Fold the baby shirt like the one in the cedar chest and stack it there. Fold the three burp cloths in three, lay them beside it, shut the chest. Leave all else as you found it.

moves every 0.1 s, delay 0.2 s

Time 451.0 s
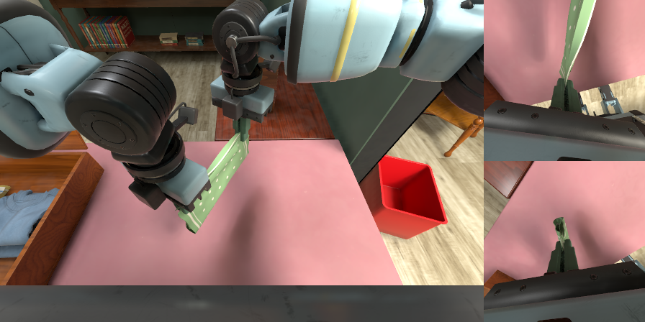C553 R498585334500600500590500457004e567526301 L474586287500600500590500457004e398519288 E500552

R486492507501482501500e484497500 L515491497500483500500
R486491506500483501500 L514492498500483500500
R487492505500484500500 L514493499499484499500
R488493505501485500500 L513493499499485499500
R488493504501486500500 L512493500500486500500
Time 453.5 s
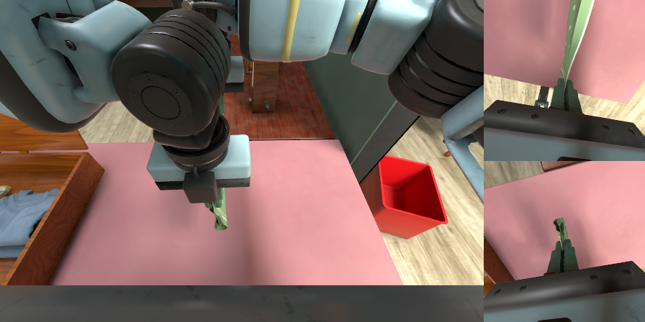C553 R486578338500600500600500506004e553525300 L487578287500600500600500506004e411511290 E500552

B499510501
B499512501
B499514500
B498515500
B498517501
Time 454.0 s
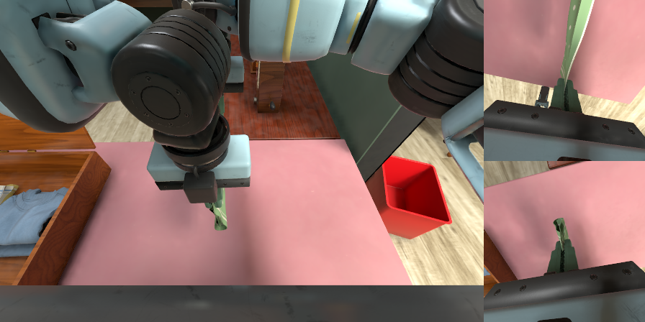C553 R486578338500600500600500506004e554525300 L487578287500600500600500506004e412511290 E500552

B498519501
B498520500
B498522500
B498523501
B497525501
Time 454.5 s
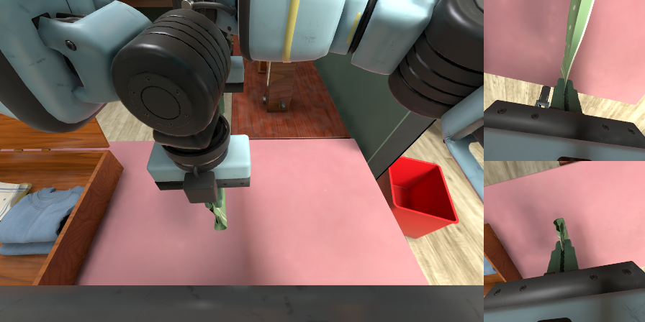C553 R486578338500600500600500506004e554525300 L487578287500600500600500506004e412511290 E500552

B497526501
B497527501
B497529501
B497530501
B497531501
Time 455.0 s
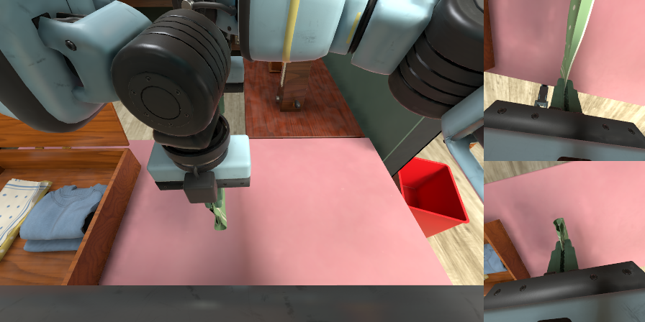C553 R486578338500600500600500506004e553525300 L487578287500600500600500506004e411511290 E500552

B496532501
B496534501
B496535501
B496536501
B496536501
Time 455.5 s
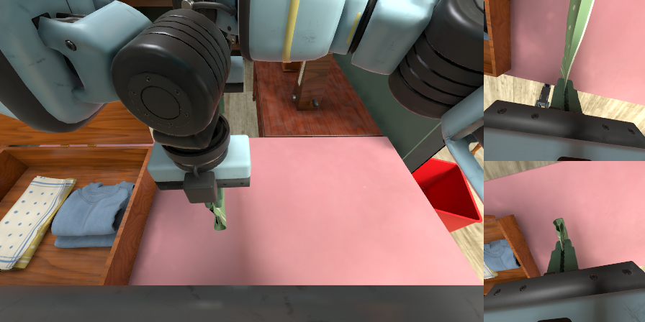C553 R486578338500600500600500506004e553525300 L487578287500600500600500506004e411511290 E500552

B496537501
B496538501
B496539501
B496539501
B496539502
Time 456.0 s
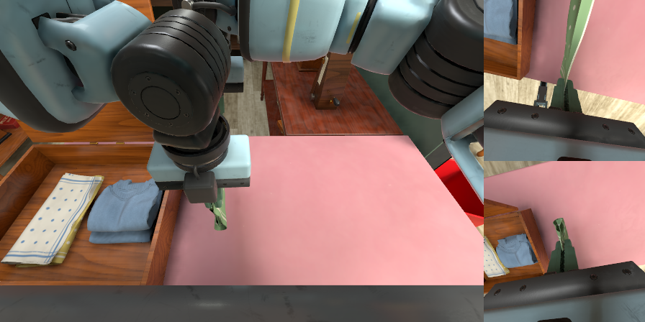C553 R486578338500600500600500506004e555525301 L487578287500600500600500506004e413511290 E500552

B496540502
B496541501
B496541501
B495541501
B495541501
